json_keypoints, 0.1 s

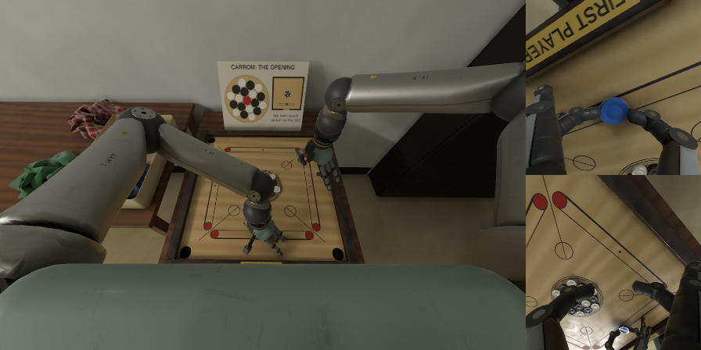R 506 -185 129, -1 0 -100, -72 -70 0, 50, tips 0 -34 130, 23 101 131, 0 33 132, -23 98 133. L 293 3 10, -3 -5 -100, 51 86 -6, 34, tips 0 27 129, 23 -89 140, 0 -24 131, -23 -77 145. Base. Head 0 57. Camera 125 -1 682, 54 0 -84, 0 -100 0
{"right": {"points": [506.4, -185.2, 248.7, 530.6, -160.7, 128.6, 480.8, -209.3, 128.8], "thumb": [0.0, -34.3, 130.1], "index": [23.0, 100.5, 131.1], "middle": [0.0, 32.9, 132.0], "ring": [-23.0, 97.7, 133.4]}, "left": {"points": [296.1, 8.6, 129.6, 306.3, 25.9, 8.3, 279.0, -20.1, 11.2], "thumb": [0.0, 27.1, 129.4], "index": [23.0, -89.0, 140.1], "middle": [0.0, -24.2, 130.9], "ring": [-23.0, -77.2, 144.9]}, "base": [0.0, 0.0, 0.000], "head": [0.000, 0.995]}

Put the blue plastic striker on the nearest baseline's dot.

{"right": {"points": [506.3, -185.4, 248.7, 530.8, -160.5, 128.7, 480.5, -209.7, 128.8], "thumb": [0.0, -34.4, 130.1], "index": [23.0, 103.5, 128.1], "middle": [0.0, 33.3, 132.0], "ring": [-23.0, 102.4, 128.7]}, "left": {"points": [296.4, 9.1, 125.2, 306.1, 25.2, 3.9, 280.0, -18.7, 6.8], "thumb": [0.0, 27.1, 128.9], "index": [23.0, -89.7, 139.9], "middle": [0.0, -23.7, 130.4]}, "base": [0.0, 0.1, 0.000]}
